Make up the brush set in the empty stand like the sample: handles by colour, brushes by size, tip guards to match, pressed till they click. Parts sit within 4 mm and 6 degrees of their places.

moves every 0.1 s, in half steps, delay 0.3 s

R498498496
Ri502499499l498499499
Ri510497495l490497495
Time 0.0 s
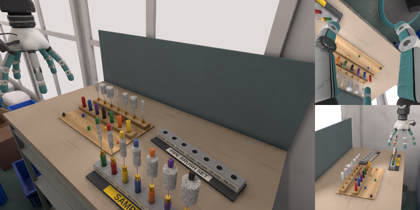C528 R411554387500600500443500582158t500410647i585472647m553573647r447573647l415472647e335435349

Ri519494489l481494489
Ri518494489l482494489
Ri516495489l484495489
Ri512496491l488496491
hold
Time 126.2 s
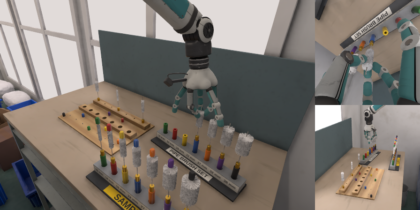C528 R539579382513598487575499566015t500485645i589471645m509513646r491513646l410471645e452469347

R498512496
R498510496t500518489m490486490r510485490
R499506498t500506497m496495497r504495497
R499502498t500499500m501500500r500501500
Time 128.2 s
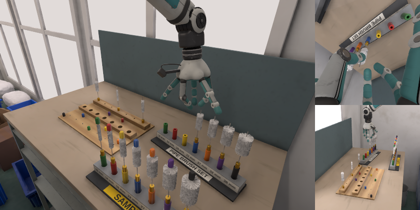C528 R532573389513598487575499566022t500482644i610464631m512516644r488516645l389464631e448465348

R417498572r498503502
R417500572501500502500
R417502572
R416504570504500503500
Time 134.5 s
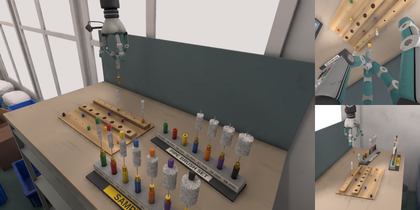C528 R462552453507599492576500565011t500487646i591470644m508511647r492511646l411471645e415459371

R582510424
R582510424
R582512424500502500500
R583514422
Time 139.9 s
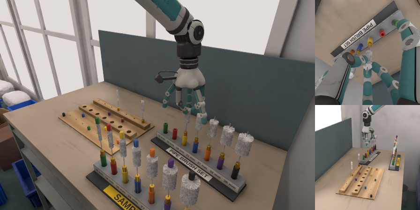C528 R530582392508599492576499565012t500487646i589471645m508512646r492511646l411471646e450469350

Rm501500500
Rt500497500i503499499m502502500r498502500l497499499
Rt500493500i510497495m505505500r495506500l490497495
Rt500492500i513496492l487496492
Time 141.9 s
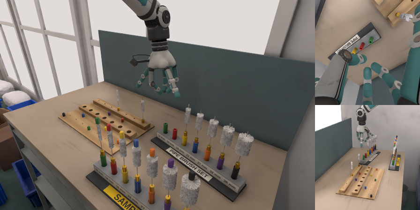C528 R507574415511599487577499564016t500484644i611464631m509513645r490513644l389464631e437462358

R441534552
R461530534500500500500
R479524516
R491514504
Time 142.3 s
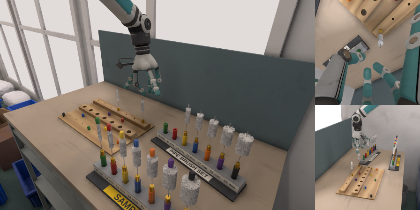C528 R492581429513598484577500563025t500479646i611464631m512516646r488516646l387463629e432467368

R497504499
R499498498
hold
hold
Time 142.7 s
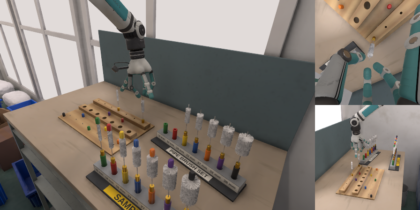C528 R488586433513598484577500563025t500479646i611464631m512517647r488516646l387463629e430470372

hold
hold
R500496496
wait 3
R499508498
R497518499
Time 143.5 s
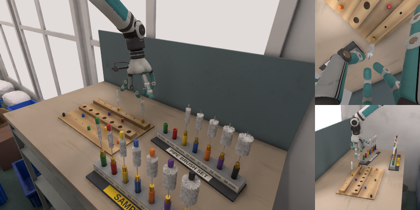C528 R488586433513598484577500563025t500479646i611464631m512517647r488516646l387463629e430470372

R499528498
R499532498t500501500m499499500r501499500
R498528496t500505500m497496500r503496500
R498520496
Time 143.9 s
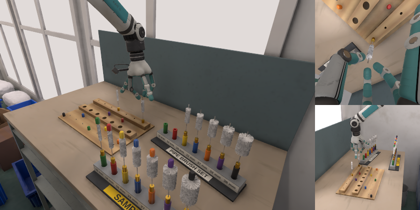C528 R488589433513598484577500563025t500479646i611464631m512517647r488516646l387463629e431471372

R500510496t500505500m497496500r503496500
R501502497t500505500m497496500r503496500
Rt500505500m497496500r503496500
R498498496t500505500m497496500r503496500
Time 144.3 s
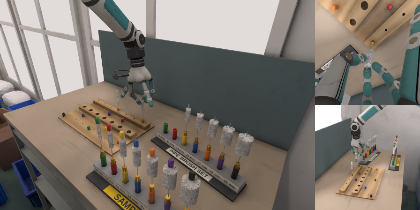C528 R488595433513598484577500563017t500484646i611464631m510514647r490513647l387463629e432475374

R498496496t500501499m499499499r501499499
R498486496t500510494i500500499m494492494r506492494l502501501
R500472496t500519487i497501502m489485488r511486488l504502504
R510452489t500525482i495502505m486481484r514482484l506502505
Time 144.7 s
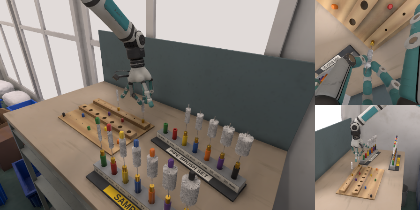C528 R488595433513598484577500563010t500487648i611464631m508511648r492511648l387463629e432475374

R524438476t500524483i495502504m487482485r513482485l506502505
R543438455i496502503l506502505
R556448441501500502500i496501503l506502505
R566456434i494502504l506502504
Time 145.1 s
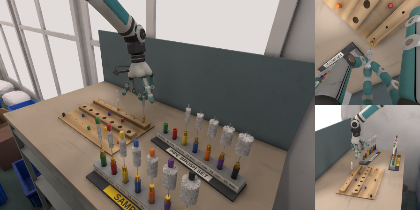C528 R489588432513598484577500563007t500489646i606466636m507510646r493509646l392465633e431472372

R571460434l506502504
R570464432503500501500l505502503
R570470432i496501502l506502504
R566476434
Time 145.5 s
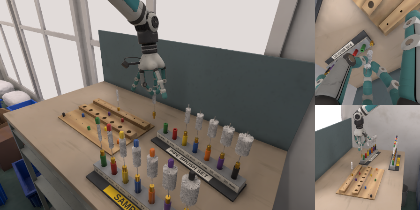C528 R502577420512598485577500563007t500489646i600468640m507510646r493509646l399467639e434465364

R557486442i496501502l505501503
R539498460i496501502r512483486l502500501
R522510476
R508508489i497501502l501500500
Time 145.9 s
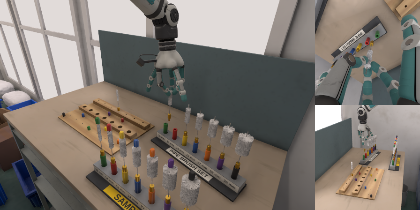C528 R517572406511598486577500563007t500489646i595469642m507510646r493509646l405469643e440463356

hold
hold
Rl502501501
Ri501500499l503501501
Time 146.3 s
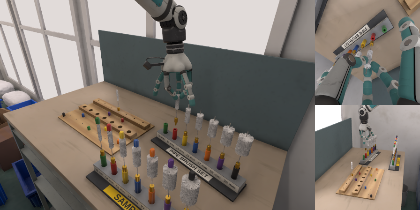C528 R521573402512598486577500563007t500489646i592470644m507510646r493509646l407470644e443464354

hold
hold
Ri498500500
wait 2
R501508497501500502500
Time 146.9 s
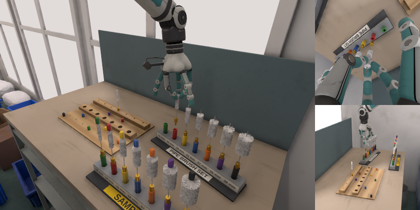C528 R521573402512598486577500563007t500489646i590471644m507510646r493509646l411471645e443464354

R503518496502500504500
R502526495
R500528496
R498526496
R499524498
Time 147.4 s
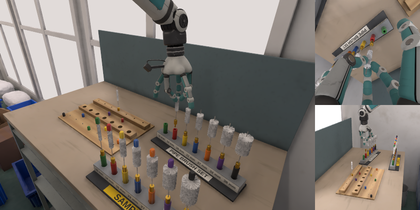C528 R522576402510599487577501563007t500489646i589471645m507510646r493509646l411471645e444466354

R499522498
R499522498
R498530496
R497538495
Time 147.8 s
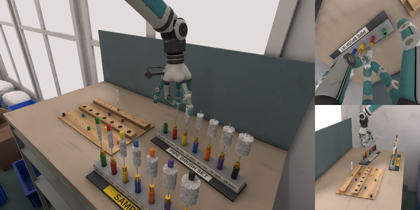C528 R522582402510599487577501563007t500489646i589471645m507510646r493509646l411471645e445468356

R497540495
R495536494
R494524492
R494510492
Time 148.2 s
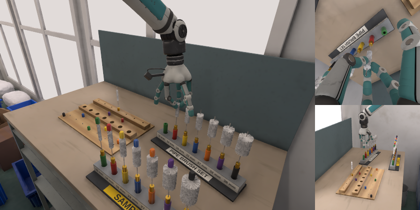C528 R522583402512599487577499563007t500490645i589471645m506510645r493509645l411471645e446469356

R497498493
R497488495
R497482495
R497482495
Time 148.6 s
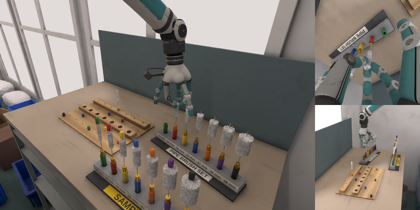C528 R522582402511599487577500563007t500490645i589471645m506510645r493509645l411471645e446469356

R498488496
hold
hold
hold
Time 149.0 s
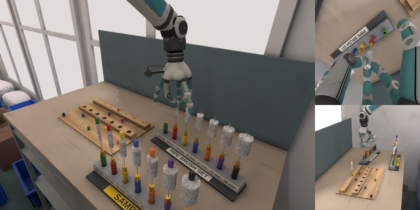C528 R521580402510599487577500563007t500489645i589471645m506510646r493510646l411471645e445467355

hold
R500502496
R500508496
R498512496
R499510498t500518488m490486490r510486490
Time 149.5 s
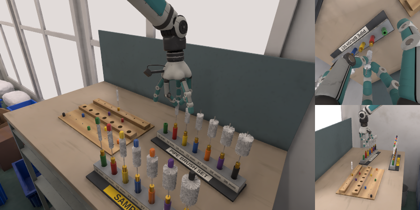C528 R521580402510599487577501563007t500489645i589471645m506510646r493510646l411471645e445467355

R499508498t500506497m496495497r504495497
Rt500499500m501500500r500501500
hold
R498502496m500501500r500501500
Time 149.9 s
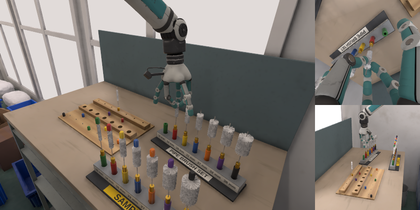C528 R521582402510599487577501563007t500489645i589471645m506510646r493510646l411471645e445468356

Rt500500499m500501500r499501500
Rt500497500i502500499m502502500r498502500l498500499
Rt500493500i509497496m504505500r496505500l491497495
Rt500492500i515495491m505505500l487496492
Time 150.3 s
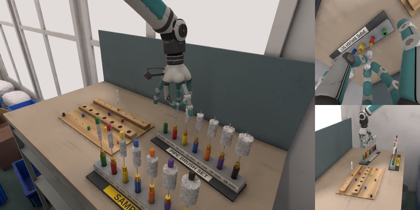C528 R521582402510599487577501563011t500487646i589471645m507512646r492511646l411471645e446469356

Rt500495500i513496492m503503500l487496492
R501494497t500498501i513496491l489496492
R501482497t500500501i510497492l492497494
R497468499i508498493r501499501l491497493
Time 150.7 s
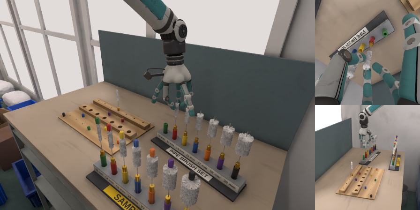C528 R521583402510599487577501563023t500480646i599467639m511516646r488515646l402468640e446469356

R487448506t500502499i503499497m500499500r501499500
R474436519t500510495i501500499m495493496r505493496l499500500
R449454542t500502500i504499496m499499501r501499500l498500499
R426484559500502500500t500506497i502499498m497495497r504494497l502501501
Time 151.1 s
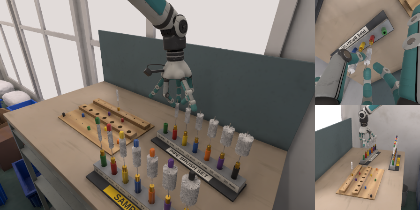C528 R521578402510599487577501563025t500479647i609465633m512517646r488516647l390464631e445467355

R416502570499502498500t500496503i504499496m502503502r499502502l499500499
R417508572t500497502i503499498m501502501l498499497
R418512570i504499496l496499496
R417514568498500501500r499502501
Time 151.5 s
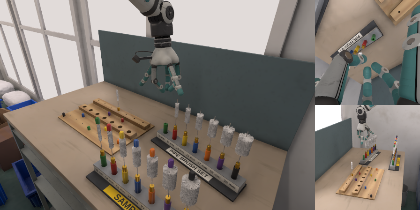C528 R509570413511599487578500563014t500486644i609465633m509513645r491512645l390464632e438462357

R417514568l498499498
R418514570500500500500
R418516570
R418518570499502498500l496499496
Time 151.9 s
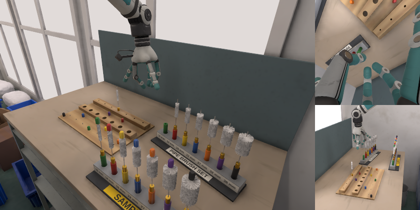C528 R491574429511598485578501563020t500482647i612464630m510515646r490514647l390465632e430463365

R418518570
R419522567
R423526562l498499498
R433526556
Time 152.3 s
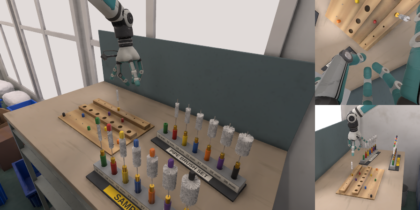C528 R473577445512598484579500562021t500482647i613464629m510515646r490515647l391464632e423467374

R454524539
R474520519l496499496
R489512505500500500500
hold
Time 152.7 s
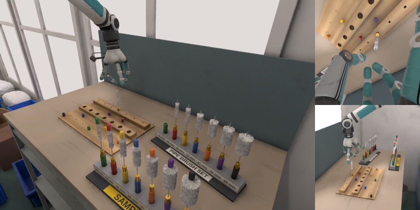C528 R457583459513598484578500562021t500482647i613464629m511515646r490515647l391464633e417475382

Rl497499498
hold
Rl497499497
hold
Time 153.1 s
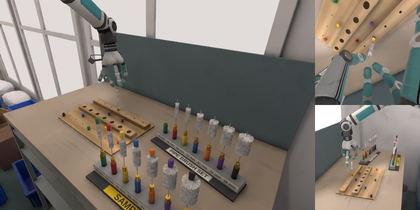C528 R455586461513598484579500562021t500482647i613464629m511515646r490515647l390464632e415479385

R498502496
R496510497
R495522498
R497532499502500499500
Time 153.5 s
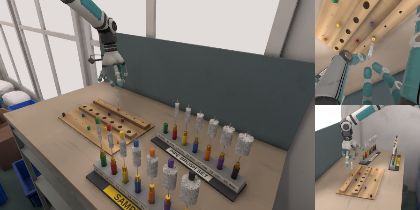C528 R455586461513598484579500562021t500482647i613464629m511515646r490515647l387463629e415478385

R499532498t500504500m499498501r502497500
R500526496t500505500m498497501r503496500
R501516497t500505500m497496500r503495500
Rt500505500m497495500r503495500
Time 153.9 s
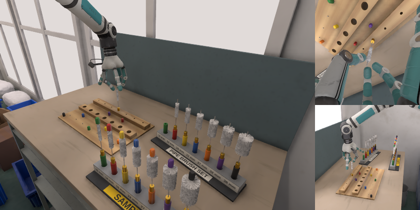C528 R455592461513598484579500562021t500482647i613464629m511515646r490515647l387463629e416481386

R498498496t500505500m497495500r503495500
Rt500505500m497495500r504495500
Rt500500499m496495499r501499499
R499492498t500506496m496495496r504495496l501500501
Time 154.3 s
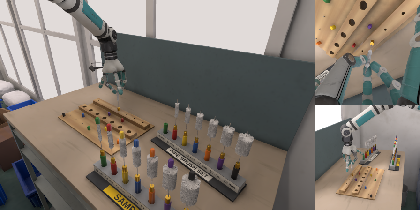C528 R455595461513598484579500562009t500488647i613464629m508511647r493510647l387463629e416483387

R501480497t500516490i496501503m491489491r509488490l504501504
R508460489t500524484i494502505m488484486r514483486l506502505
R525444473t500519488i494502505m490487490r511486489l506502505
R546442456i494502505l506502505
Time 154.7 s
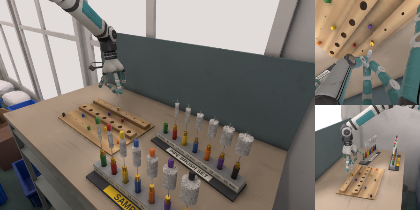C528 R455594461513598484579500562005t500489647i612464629m506508647r493508647l387463629e416483387

R565452441501500502500i494502505l506502505
R575462434i494502504l506502505
R579468432i494502504l506502504
R578472430500500500500i493502504
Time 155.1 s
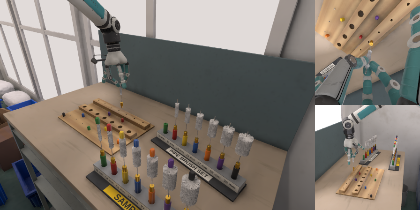C528 R462584455513598485579499562004t500491646i605466635m506508647r494508647l394466635e418475382

R579474428i493502504
R579476428502500499500i494502504l504501503
R580478430i495501503r510485490l505502503
R581478429501500502500i495501503l504501502
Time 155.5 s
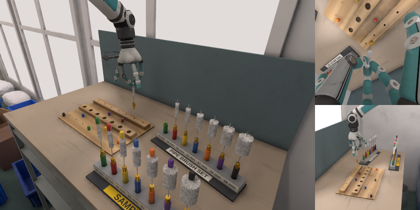C528 R479577440512598485578500562004t500491646i598468640m506508647r494508647l401468640e424467373

R581480429i495501502l500500499
R578484430r510485489l501500500
R571490436i498501501l503501502
R558500449l505502503
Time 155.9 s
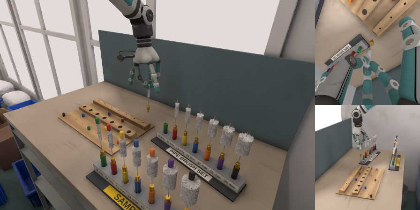C528 R497573425511598487578500562004t500491646i592470644m506508647r494508647l406469643e431463365

R537508465500500500500
R517510481l501500500
hold
Rl501500500
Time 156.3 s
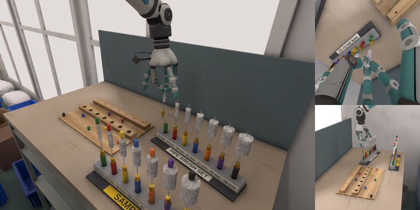C528 R511572413511599487578500562004t500491646i589471645m506508647r494508647l408470644e438463359

hold
hold
R501506497500500496500
R501516497499500494500
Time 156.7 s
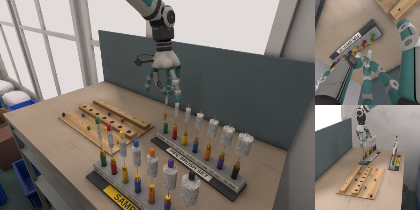C528 R512573412511599486578500562004t500491646i589471645m506508647r494508647l410470645e439464358

R498524496
R499528498499500498500
R499526498
R499520498
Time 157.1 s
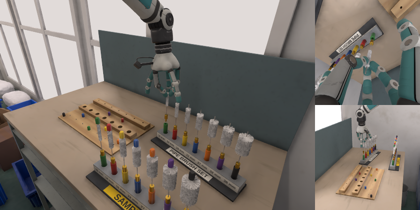C528 R513576412513598486578498562004t500491646i589471645m506508647r494508647l410471645e439464359

R498518496
R498518496502500499500
R497526495t500520487m490485488r511483486
R497532495t500522485m489483487r513482485
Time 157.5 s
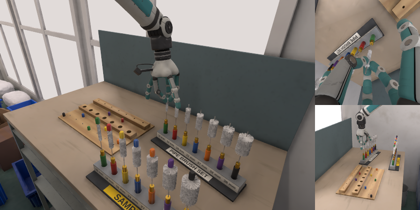C528 R513581412514598486578498562004t500491646i589471645m506508647r494508647l410471645e440467360

R500532496t500524482m487482484r515481483
R497528495m488482485r515482484
R497518493
R497504493r515481484
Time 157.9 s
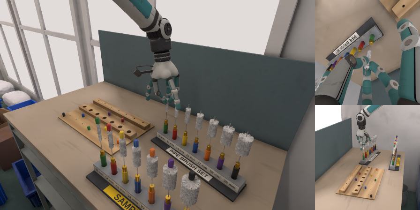C528 R513582412515598487578496562003t500491646i589471645m505508646r493507646l410471645e441468361

R498494492
R499484494
R497480495
R497482495
